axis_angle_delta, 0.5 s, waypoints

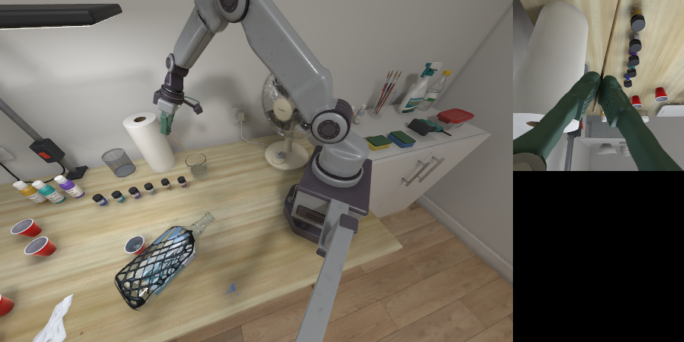R 560 74 222, 37 29 -88, -47 88 9, 0. Camera 38 388 548, 32 -62 -71, -89 -46 0

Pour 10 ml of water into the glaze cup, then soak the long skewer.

position: -0.4 -0.2 -2.0; rotation: 0.70 0.29 -0.65 0.1; gripper: 0.0
